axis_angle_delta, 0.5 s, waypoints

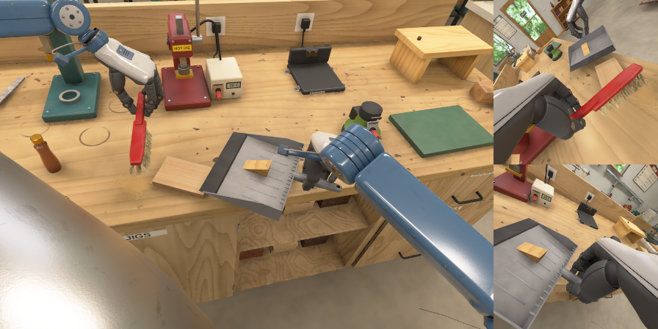R 663 -68 86, 1 8 -100, 95 30 3, 16, tips 22 47 176, 30 85 178, 5 83 177, -17 81 172, -32 66 146. L 596 442 116, 0 2 -100, -53 85 1, 15, tips 23 -46 176, 29 -84 178, 5 -81 177, -17 -78 172, -34 -69 149. Camera 127 -165 706, 59 31 -75, 53 -85 6

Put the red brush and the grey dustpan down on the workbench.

right position: 8.9 5.9 -1.1; rotation: -0.30 -0.09 -0.95 11.1; gripper: 0.1; thumb: 0.1 3.3 -1.2; index: -0.1 -1.7 -0.7; middle: 0.1 -1.0 -0.4; ring: 0.0 -0.3 -0.1; little: -0.2 0.4 0.2
left position: -1.3 6.8 -4.1; rotation: 0.19 0.12 0.97 4.7; gripper: 0.1; thumb: 0.2 -3.4 -1.3; index: -0.1 2.2 -0.8; middle: 0.1 1.0 -0.4; ring: 0.0 0.2 -0.1; little: 0.0 0.0 0.0
